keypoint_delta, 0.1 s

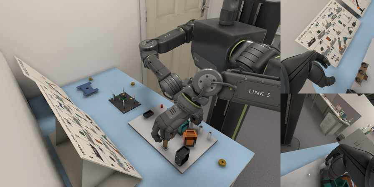R 199 524 524, -1 100 0, 93 0 -36, 17, tips 12 19 104, 13 60 105, 6 37 62, -8 34 55, -18 32 50. L 62 404 351, 0 100 0, 96 0 28, 33, tips 13 -16 104, 20 -62 105, 6 -62 106, -8 -34 55, -18 -33 50. Base. Camera 557, -2 57 82, 100 4 0

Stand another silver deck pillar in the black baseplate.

R500500500507500497493500503t500505500i500495500m500500500r500500499l500500500 Lt500500500i500500500r500500500l501500499 B500500500
